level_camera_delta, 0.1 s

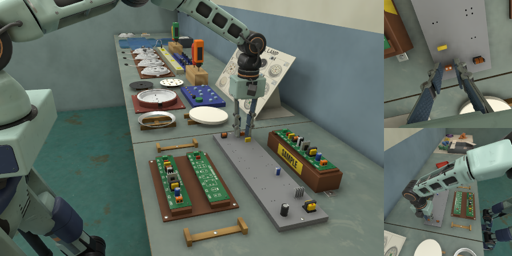R 170 429 850, 0 100 0, -97 0 -25, 27. Base. Camera 467, 0 45 90, 100 0 0

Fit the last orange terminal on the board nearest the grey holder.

R500500500500500500481 B500500500
